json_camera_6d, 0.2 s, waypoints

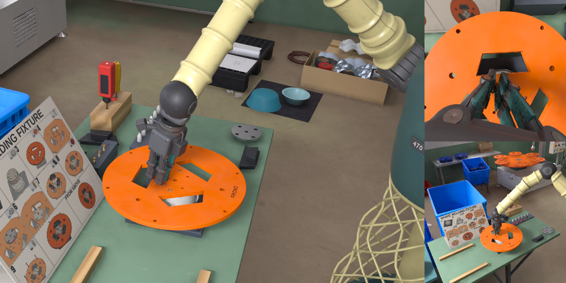R -138 81 1401, -26 77 59, 53 -39 75, 10. Base. Camera 911, 9 -86 -51
{"arm": {"position": [-0.138, 0.081, 1.401], "rotation": [-0.804, -0.509, 0.308, 0.535, -0.391, 0.749], "gripper": 0.010}, "base": [0.000, 0.000, 0.000]}

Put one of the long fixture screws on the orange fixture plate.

{"arm": {"position": [-0.139, 0.081, 1.401], "rotation": [-0.804, -0.509, 0.308, 0.534, -0.389, 0.751], "gripper": 0.000}, "base": [0.000, 0.000, 0.000]}
